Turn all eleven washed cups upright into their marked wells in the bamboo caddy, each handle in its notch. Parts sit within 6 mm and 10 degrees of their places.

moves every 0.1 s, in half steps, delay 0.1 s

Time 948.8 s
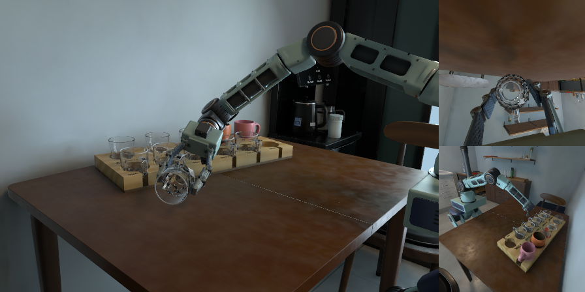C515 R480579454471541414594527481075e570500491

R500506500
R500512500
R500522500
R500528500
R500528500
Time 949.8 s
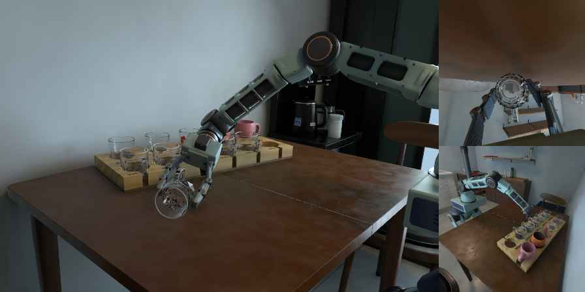C515 R480587453472541413595527482079e568506492

hold
R500502500500502500500
R500502500506502497500
R500500497514504494500
R499500493527508490500
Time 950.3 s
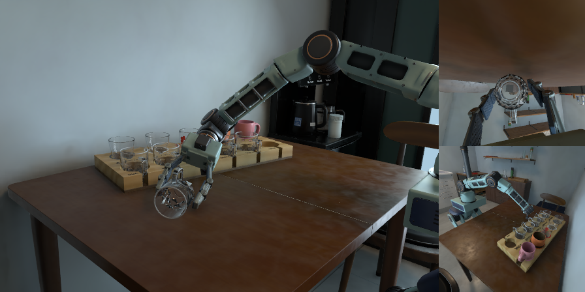C515 R480587454471544415595526482081e568505491

R498502490538510487500
R498502487547510484500
R497502489549512481500
R499500490549512481500e491426395
R497500492549510481500
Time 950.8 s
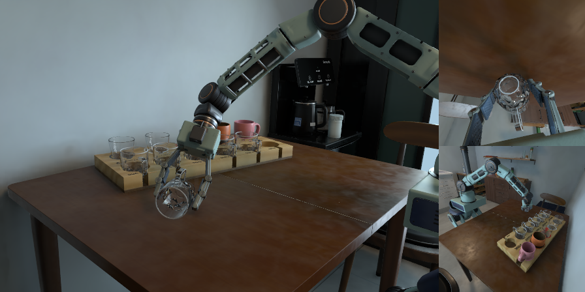C515 R480588451473576441596520481081e568484476

R497498489551508483500
R497500489552508481500
R497500489551508480500
R497500489551508480500
R498500490552506481500
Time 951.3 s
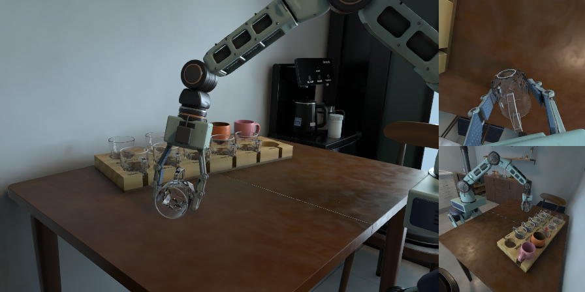C515 R479588448485598485597512481081e564474446

R498500490552504481500
R498500490552504481500
R498502490552504481500
R498500490552504481500e474580407
R498500490549502481500
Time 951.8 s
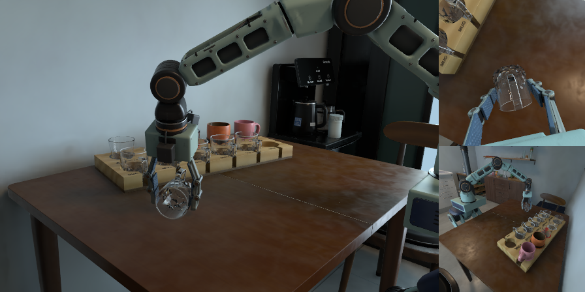C515 R479588446501595532598505481081e559484418

R498500490544500484500
R500500494535500487500
R500500494524502490500
R501502496514500494500
hold
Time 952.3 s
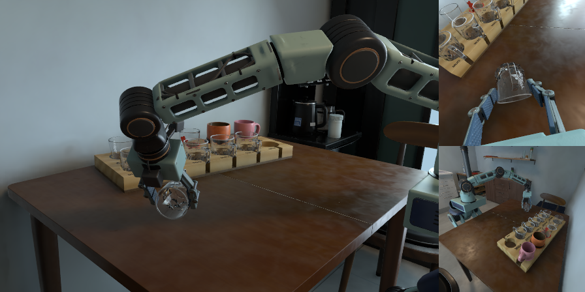C515 R478587444513579561598499480081e554504405

hold
hold
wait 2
R500500500500500500482
hold
hold
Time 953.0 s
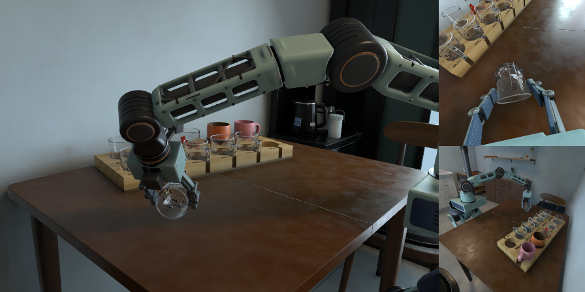C515 R479587444512578562598499481078e553505404

hold
R500498500497500500490
R499494499490500502490
R499488499476500504500
R499480499462500507500
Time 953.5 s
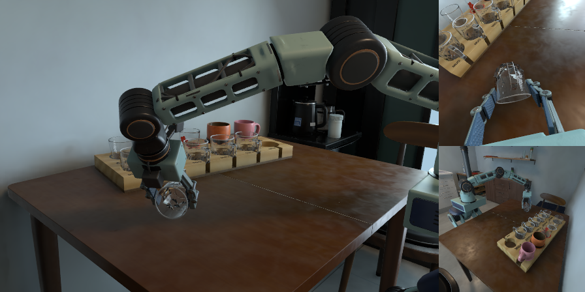C515 R479587444512580559598499481074e554503405

R500478500453502510500
R500478497448502510500
R501472499449502509500
R503468503452504509500
R510456515459508510500
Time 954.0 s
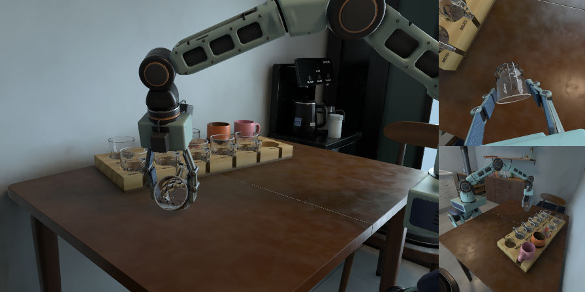C515 R478581443505598520598499480074e558484422

R519438532468516510500
R529420548476524507500e539446546
R533410558483528503500
R537408565489532503500
R540414570490534504500
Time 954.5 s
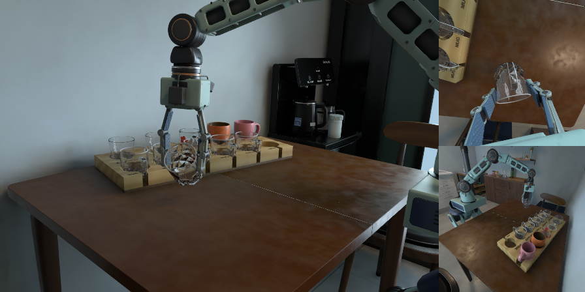C515 R484564453497600491593499464074e568469437

R543432576487536507500
R546454584486540509500
R550472594486546509500
R555488599486548511500e547472526
R557496601489548514500
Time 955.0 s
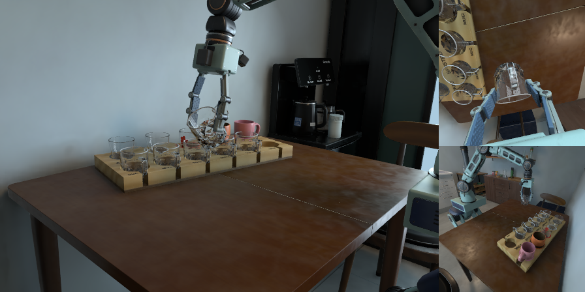C515 R496547475484597482573499432074e582458447

R559498606490550516500
R556498606492552517500
R556498603492550517500
R557498604494550517500
R559498606496550518500
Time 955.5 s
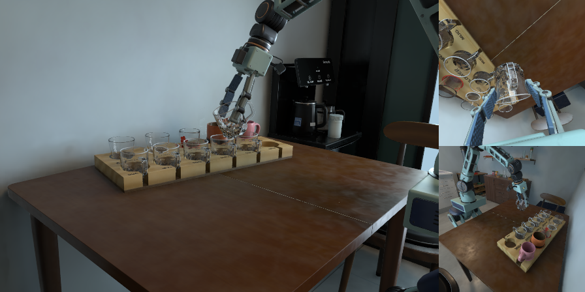C515 R511547503460591485533499406074e595451454

R557498604500550520500e531488511
R557498604500550520500e526492508
R559498606502552518500
R560498607504552518500
R555502601506548520500
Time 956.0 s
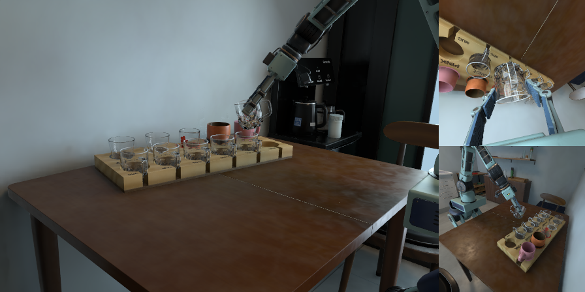C515 R527547533442581508485499401074e604449458

R555508601507548518500
R552526593507544515500
R547546583509540514500e486516534
R537560570509534511500
R529562553507526507500
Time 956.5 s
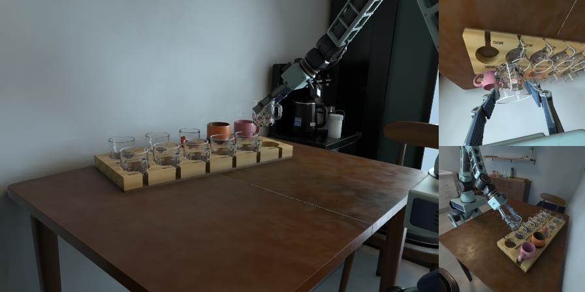C515 R541553559439569539445499416074e605450466

R522552535506520506500
R512536523504512504500
R503518511503506500500
hold
hold
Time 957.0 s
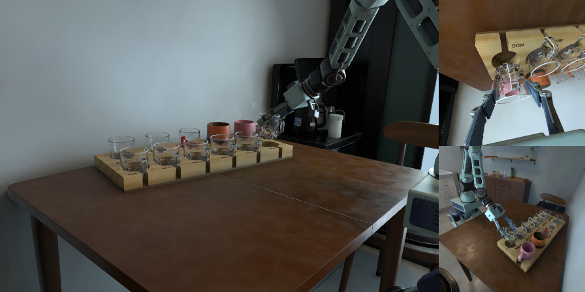C515 R547565569444565552432500427074e599456473

hold
hold
hold
R500504500
R500510500
R500518500501498501500
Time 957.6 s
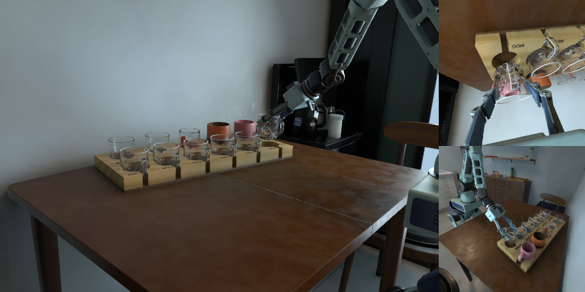C515 R547566569444565552432500427074e598456473

R500524500
R500530500
R500532500
R500532500
R500528500
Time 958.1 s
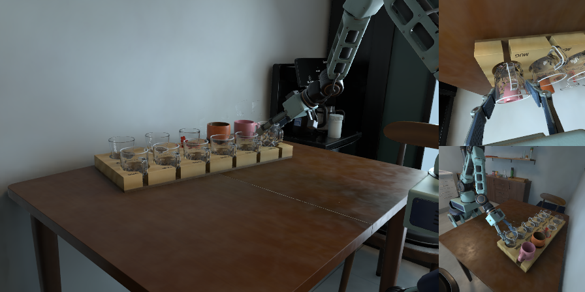C515 R547573569443564552432500426074e594461476

R501524499
R501518499
R501512499
R499506499
R500504500
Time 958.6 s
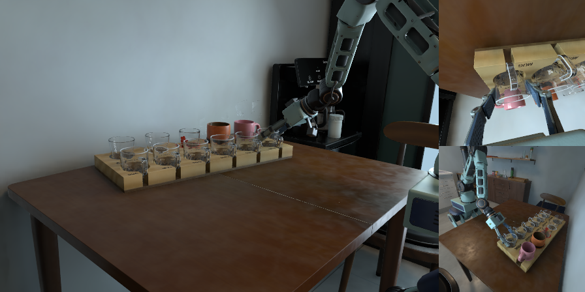C515 R547579569443564552432500426074e590464479

R500502500
hold
hold
R500502500500500500510
R500502500500500500507
hold
